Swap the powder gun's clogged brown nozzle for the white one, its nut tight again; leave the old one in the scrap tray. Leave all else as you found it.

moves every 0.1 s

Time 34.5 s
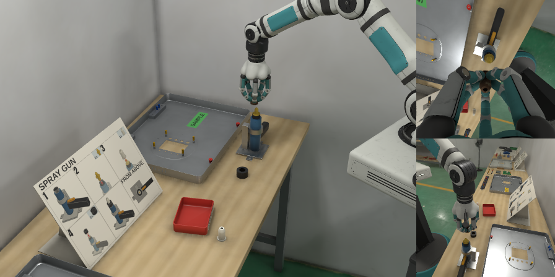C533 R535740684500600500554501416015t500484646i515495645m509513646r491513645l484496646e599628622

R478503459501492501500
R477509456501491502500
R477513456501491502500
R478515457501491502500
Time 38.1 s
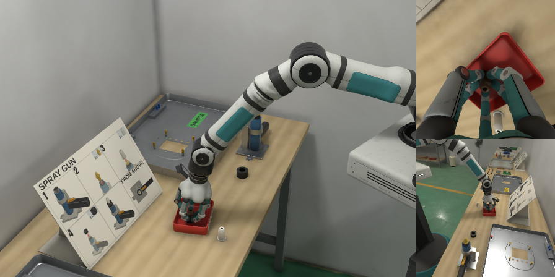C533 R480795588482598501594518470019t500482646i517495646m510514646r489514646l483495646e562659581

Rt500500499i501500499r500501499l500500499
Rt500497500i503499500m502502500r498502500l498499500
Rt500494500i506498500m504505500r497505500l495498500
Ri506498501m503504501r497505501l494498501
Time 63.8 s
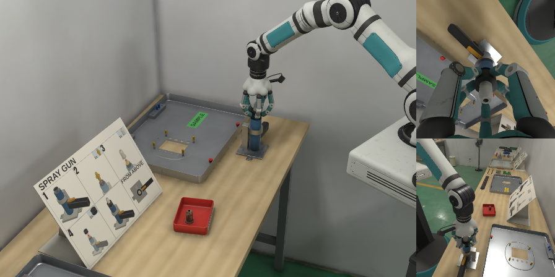C533 R539759691500600500438500421035t500474646i525492646m515521646r485520645l476493646e596638629

R502498499500552501500
R502498499500552501500
R502498499500552500500
R502498499499552500500
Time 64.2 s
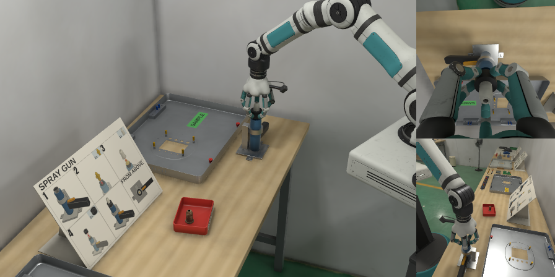C533 R539759692500600500401500489035t500474645i525492646m515521646r485520645l476493646e596638629

R502498499499552500500
R502498499500552500500
R502498499500552500500
R502498499500552501500
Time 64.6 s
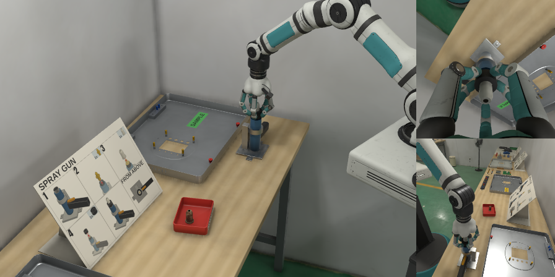C533 R539759692500600500423500564035t500474645i525492646m515521646r486520645l476493646e596638629

R502498499500552501500t500521489i471507482m483475482l529508482
R501498499500552500500
R501498499500552500500
R501498499500552500500
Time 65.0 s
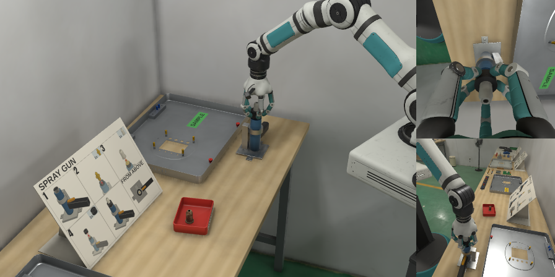C533 R539759691500600500492500600035t500474645i525492646m515521646r486520645l476493646e596638629

R501498499500552501500
R501498499500552501500t500520489m483476483r515476484
R501498500500552500500
R501498500500552500500
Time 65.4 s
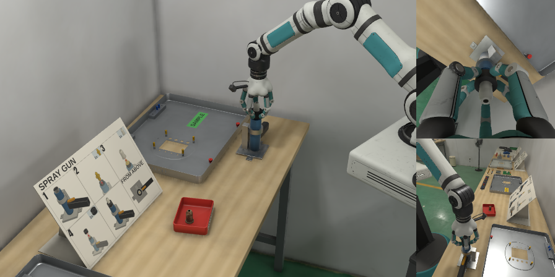C533 R539759691500600500565500576035t500474646i525492646m515521646r486520645l476492646e596638629

R501497500500551501500
R501498500500551501500t500515493i479506489m488482489r512483490l521506489
R501498500500552500500t500504498i493502497m496494497r504495497l507502497
R501498500500552500500t500499500i501500500m500501500r499500500l499500500
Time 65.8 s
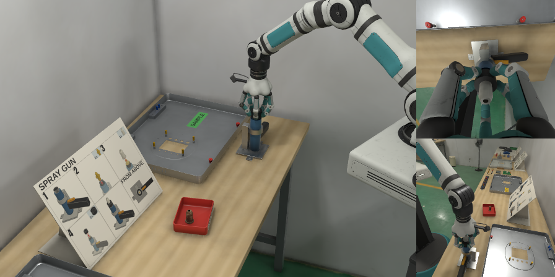C533 R539759691500600500600500507035t500473646i526492646m515521646r485520646l476492646e596638629

R501498500500552500500
R501498500500547500500m500500499r500500499
R502499500500512500500t500500499i500500499m500500499r500500499l500500499
R502499499500472500500t500497499i503499499m502502499r499502499l498498499
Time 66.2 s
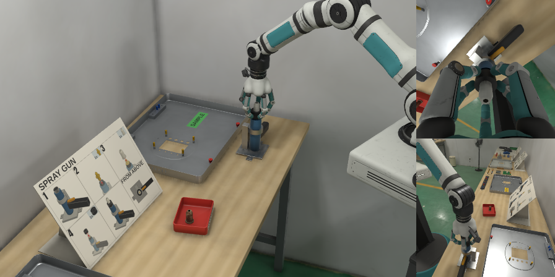C533 R539759691500600500589500455040t500472646i527492646m516523646r484522646l473492647e596638629

R502499499500452500500t500493500i506497500m504505500r496505500l493497499
R501499500500448500500t500493501i506497501m505506501r495506501l492497500
R501499500500448500500t500496501i504498501m503504501r497504501l495498501
R502499500500448500500
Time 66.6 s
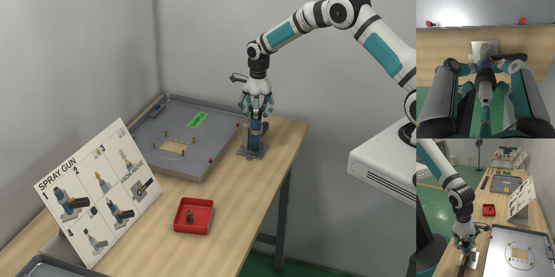C533 R539759691500600500596500528053t500465646i533489646m520528646r480527646l467489646e596638629

R502499499500448500500
R502499500500448500500
R501499500500448500500
R501499500500449500500
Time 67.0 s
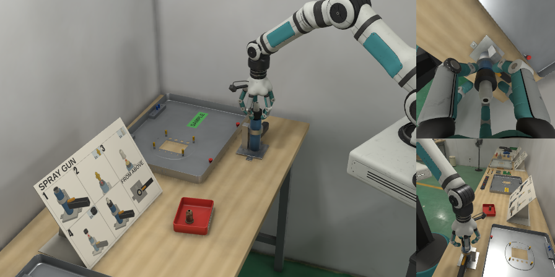C533 R539759691500600500546500589053t500465646i533489646m520528646r480528646l466489647e596638629

R501499499500449500500
R502499499500448500500
R501499500500448500500
R501499500500448500500
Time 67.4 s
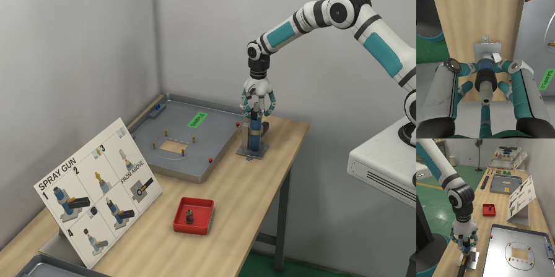C533 R539759691500600500470500595053t500465646i533489646m520528646r480528646l466489647e596638629

R501499500500448500500
R502499500500448500500
R502499500500448500500
R501499500500449500500
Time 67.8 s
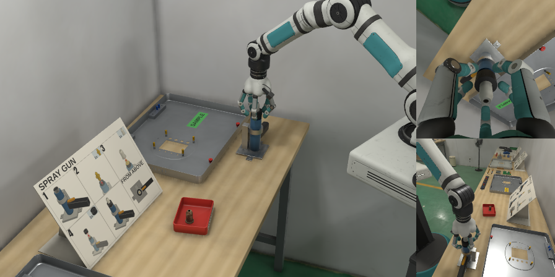C533 R539759691500600500410500544053t500465646i533489646m520528646r480528646l466489647e596638629

R501499500500449500500
R501499499500448500500
R502499499500448500500
R502499500500448500500
